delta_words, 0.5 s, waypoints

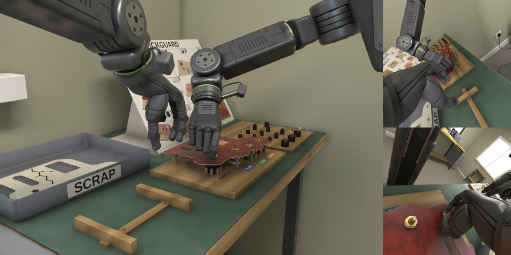R 42 243 651, 0 100 -7, -5 -7 -100, 9, tips 14 24 90, 15 54 91, 6 36 61, -8 34 55, -18 33 49. L -39 165 532, 0 100 0, -52 0 -85, 40, tips 13 -13 104, 20 -66 105, 6 -65 105, -8 -34 56, -18 -33 50. Base. Camera 273, 0 26 96, 100 -1 0

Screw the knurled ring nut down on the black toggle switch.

R right 2 up 3 cw 32 close 9t501510496i501492497m500500496r500500497l501500497 L right 1 up 1 cw 1 close 1t500500500i500501500m500499500r499500499l500500500 B500500500
